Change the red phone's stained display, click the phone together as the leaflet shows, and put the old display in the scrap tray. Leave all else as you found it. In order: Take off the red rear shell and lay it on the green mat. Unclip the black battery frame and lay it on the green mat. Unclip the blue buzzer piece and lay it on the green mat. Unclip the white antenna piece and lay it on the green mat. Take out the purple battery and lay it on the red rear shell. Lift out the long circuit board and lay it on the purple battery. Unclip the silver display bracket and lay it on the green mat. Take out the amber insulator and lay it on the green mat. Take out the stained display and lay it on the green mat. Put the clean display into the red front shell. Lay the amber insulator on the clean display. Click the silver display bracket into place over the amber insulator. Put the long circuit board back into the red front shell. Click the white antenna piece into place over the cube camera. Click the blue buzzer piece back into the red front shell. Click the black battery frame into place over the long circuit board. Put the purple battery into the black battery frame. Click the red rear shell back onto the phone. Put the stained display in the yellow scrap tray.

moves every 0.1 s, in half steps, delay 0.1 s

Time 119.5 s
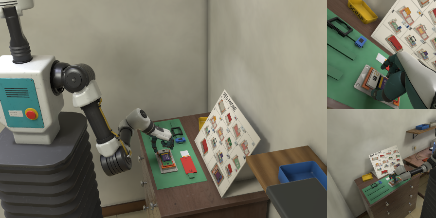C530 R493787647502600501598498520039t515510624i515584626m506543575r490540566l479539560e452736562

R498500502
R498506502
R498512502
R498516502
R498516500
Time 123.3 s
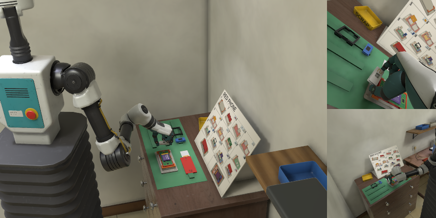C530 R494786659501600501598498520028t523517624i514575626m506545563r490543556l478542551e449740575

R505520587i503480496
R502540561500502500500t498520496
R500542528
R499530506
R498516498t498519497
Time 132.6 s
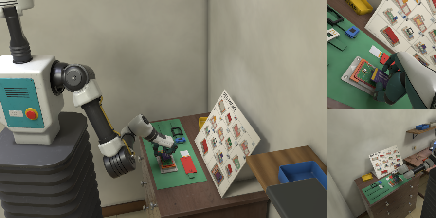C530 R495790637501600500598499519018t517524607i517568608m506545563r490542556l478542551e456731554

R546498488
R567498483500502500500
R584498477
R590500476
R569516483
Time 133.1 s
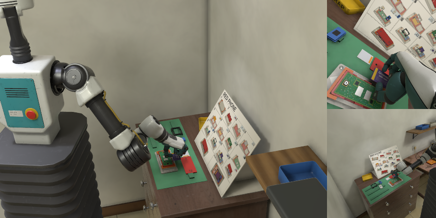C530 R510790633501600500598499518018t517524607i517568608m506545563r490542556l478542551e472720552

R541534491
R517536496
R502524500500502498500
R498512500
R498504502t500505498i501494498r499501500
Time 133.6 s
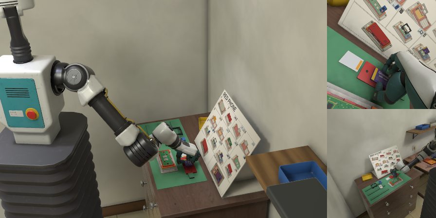C530 R520797630501600500598499518018t517524607i517568608m506545563r490542556l478542551e475718553

Rt500502499i500498499r500501500
Rt500499500i500501500r500499500
Rt500496500i500503500r500499500
Rt499494501i499505500
R498498502t499496500i499505500m500500502r500500501l500499501
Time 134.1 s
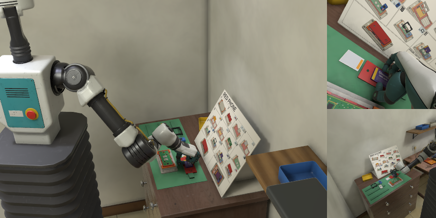C530 R520798630501600500598499518018t517524607i517569608m506545563r490542556l478542551e474719554

Rm500499505r500498503
Rm500498507r500499506l501498505
Rm500499507l501499504
Rm500500506r500500503
Rr500500502l500500504
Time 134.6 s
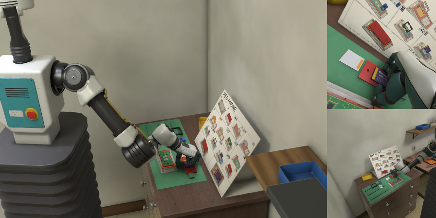C530 R520798630501600500598499518025t516519607i516574608m506543570r490540561l479539555e474719554

Rr500500502
Rr500500502l500499503
R500496502r500500502l500500501
R498486502r500500502
R491476505t499496501i499505500
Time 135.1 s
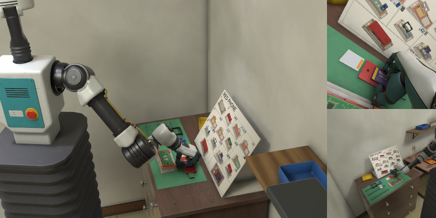C530 R520798630501600500598499518025t516519607i516574608m506543574r490540564l478539559e474719554

R474470513
R453468522500498500500t500497501
R429476535
R414488543498498500500
R411494545
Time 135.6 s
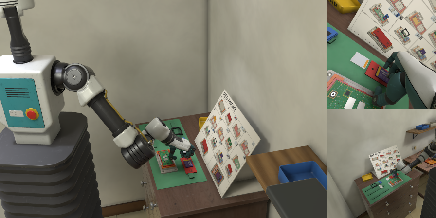C530 R514792633501600500598499519031t516515608i516579608m506543574r490540566l478539559e471721553

R422496538500498500500
R446502527
R470506514500498502500
R487504506
hold
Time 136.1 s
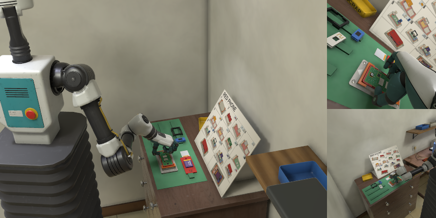C530 R495792643501600500598499520031t516515608i516579608m506543574r490540566l478539559e453735559

hold
hold
R498506502
R500512502
R500510502
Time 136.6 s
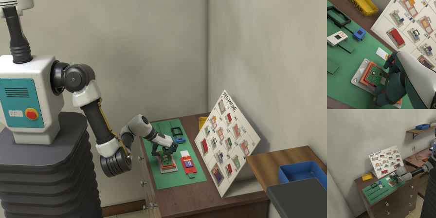C530 R494793643500600500598500520031t516515608i516579608m506543574r490540566l478539559e452735559

R500506502
hold
hold
hold
Rt501511499i501488500
hold
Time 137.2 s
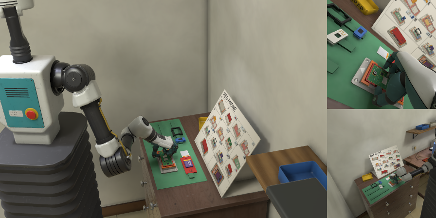C530 R494795643500600500598500520031t516515608i516579608m506543574r490540566l478539559e451735560

Ri501492500
Rt499497500i500498499
Rt500500499i501495497m500500499r500500499l501500499
Rm500500497r500500497l501500497
Rt500504498i501494498
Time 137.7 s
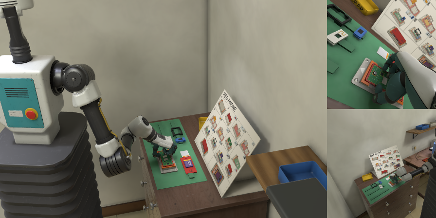C530 R494795643500600500598500520024t516519608i516572609m506543574r490540566l478539559e451735560

Rt500505498i501493498m500500497r500500497
Rt500505498m500500497r500500497l500500498
Rt500506498i501492497m500500497l500500498
Ri501491497m500500497r500500497l500501498
R498496502
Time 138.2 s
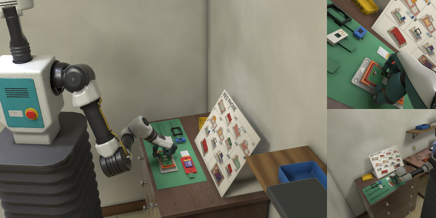C530 R494795643500600500598500520024t517519607i517572608m506544569r490540561l479539555e451735560

R498492502t500507498i502490496m500500497r500501497l500501498
R498488502
R498482502
R498478502m500501498r499501498l500501498
R500478502
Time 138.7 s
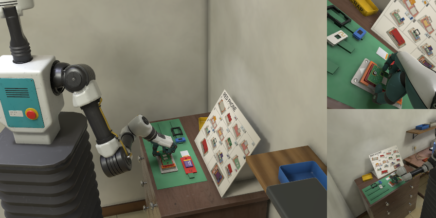C530 R494793643500600500598500520024t517519607i517572608m506544565r490541558l478541553e452735559

R500482502
Ri501490497m500501499r500502499
hold
hold
R510498497
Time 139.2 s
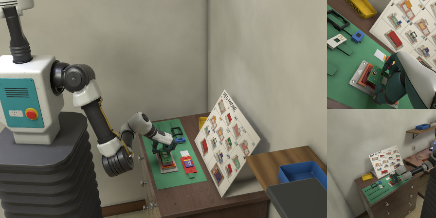C530 R494790643500600500598500520024t517519607i517572608m506545563r490543556l478542551e453734559

R525498493
R542500489
R550500486500502500500
R556500485
R556500485
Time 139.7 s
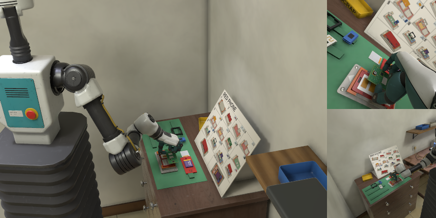C530 R503790640500600500598500520025t517519607i517572608m506545563r490543556l478542551e463729557

R554498485500502498500
R552500485
R546512488
R536526491
R519528496
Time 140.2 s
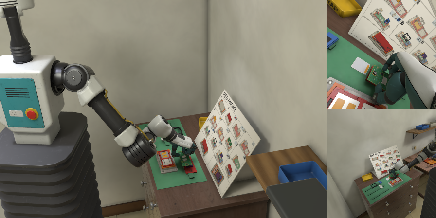C530 R517792636501600500598499519025t517519607i517572608m506545563r490543556l478542551e475720556

R506524501
R500514502
R498506502t499505498i501492497
Rt500502500i500497499
Rt500499500i500501500
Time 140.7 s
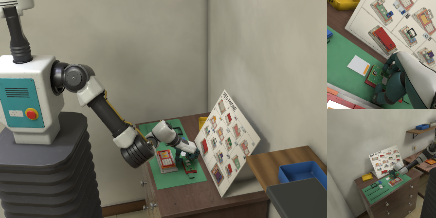C530 R520798636501600500598499519025t517519607i517572608m506545563r490543556l478542551e472723557

Rt499497500i500503500
Rt498494502i499505500
Rt499493503i499508500m500499505r500498504l500499504
Rt500498500i499505500m500498507l500499503
Rm500498507r500498507l501498506
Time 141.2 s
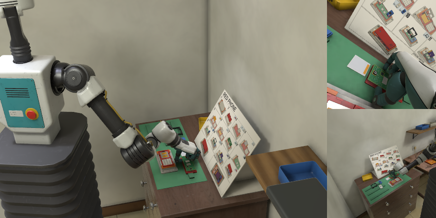C530 R520798636501600500598499519032t515514609i516577608m506545564r490543556l478541552e472723558

Rm500500506r500500504l500499503
Rt500501500m500500504r500500504l500500503
Rt500501500i500499500m500500503r500500502l500500502
Rr500500502
Rm500500501r500500502
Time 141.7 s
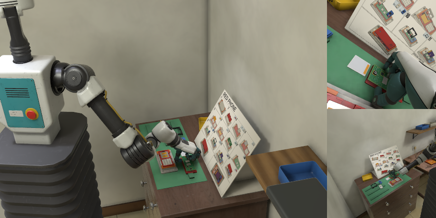C530 R520798636501600500598499519032t516515608i516579608m506543573r490541564l478540558e472723558

R498496502l501500501
R496488501r500499501
R492478503t500503499i500497499
R477472507t500506500i501495499m500500499
R456470512t500503499i500497499m500500501
R429480521t501508498i501493498m500500499r500500499
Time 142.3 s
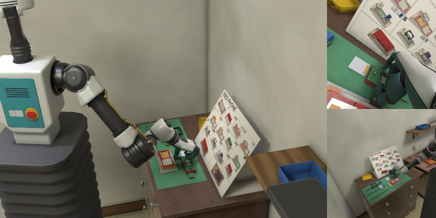C530 R518794636501600500598499519027t516517607i516576608m506543574r490540566l479540559e473721556

R412490527498498500500t500499499i500501500m500500501r500500501
R410496526
R424498524500498500500r500500501
R447502517
R472506510
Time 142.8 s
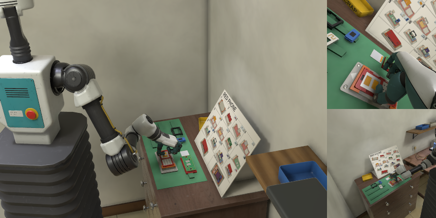C530 R499792641501600500598499519025t516519606i516575607m506543574r490540566l479540559e456733558

R489506505
R496502501
hold
hold
R498502502
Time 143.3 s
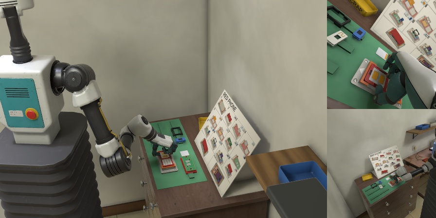C530 R494793643501600500598499520026t516518606i516575607m506543575r490540566l479540559e451735559

R498508502
R500508502
R500506502500498500500
hold
hold
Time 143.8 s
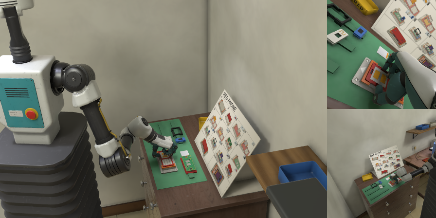C530 R494795643501600500598499520026t516518606i516575607m506543575r490540566l479540559e451736560

hold
Rt501504500i500495500
hold
Rt501504500i501495500
Ri500495500
Ri500496500
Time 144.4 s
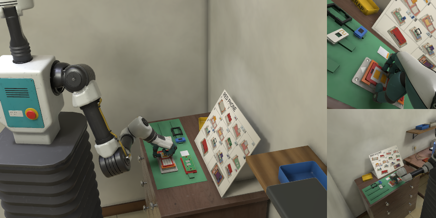C530 R494795643501600500598499521020t517522606i517571607m506543575r490540566l479540559e451736560

Rt500497500i500499500
Rt500502499i501496498m500500498r500500498
Rt500507498i501491496m500500497r500500497l500500497
Rt500511497i502488495m500500497r500500497
Rm500500497r500500497
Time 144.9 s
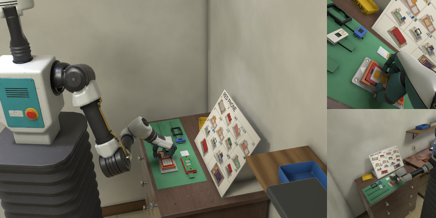C530 R494795643501600500598499521019t517522606i517569608m506543574r490540566l479540559e451736560

Rt501512496i503486494m500500497r500500497l501501498
R498496502m500500497r500500497l501501498
R498494502m500500497r500500497l501501498
R498492502m500500497r500500497l500500498
R498490502
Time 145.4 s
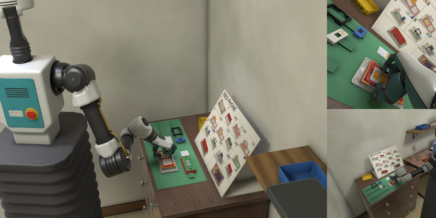C530 R494795643501600500598499521018t517523607i518568608m506543568r490540560l479541554e451735560

R498492502t500512495m500500497r500501497l500500498
R498492502
R498492502t500509497i501490497m500501498l500501499
Rt500505498i500493498m500501500r499502500
R498496502t500503498i500495498m500500502r499501502l500500502
